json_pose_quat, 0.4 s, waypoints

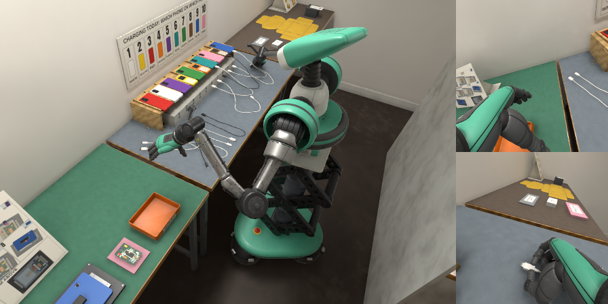R 555 -706 0, 43 -3 -90, -8 -100 0, 1, tips 18 34 106, 19 58 108, 7 44 64, -9 41 58, -21 41 52. L 436 428 203, 7 -16 -98, -91 -42 0, 96, tips 15 12 123, 21 -106 124, 4 -106 125, -13 -107 122, -28 -104 102. Base. Camera -71 1033 1014, 28 -64 -72, -89 -46 6
{"right": {"position": [0.555, -0.706, 0.000], "rotation": [0.008, 0.975, -0.038, 0.221], "gripper": 0.001, "thumb": [0.018, 0.034, 0.106], "index": [0.019, 0.058, 0.108], "middle": [0.007, 0.044, 0.064], "ring": [-0.009, 0.041, 0.058], "little": [-0.021, 0.041, 0.052]}, "left": {"position": [0.436, 0.428, 0.203], "rotation": [0.049, 0.840, -0.535, 0.074], "gripper": 0.096, "thumb": [0.015, 0.012, 0.123], "index": [0.021, -0.106, 0.124], "middle": [0.004, -0.106, 0.125], "ring": [-0.013, -0.107, 0.122], "little": [-0.028, -0.104, 0.102]}, "base": [0.000, 0.000, 0.000]}

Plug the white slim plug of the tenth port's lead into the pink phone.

{"right": {"position": [0.538, -0.703, 0.031], "gripper": 0.000, "thumb": [0.020, 0.051, 0.096], "index": [0.021, 0.042, 0.098], "middle": [0.007, 0.045, 0.063], "ring": [-0.010, 0.041, 0.057]}}
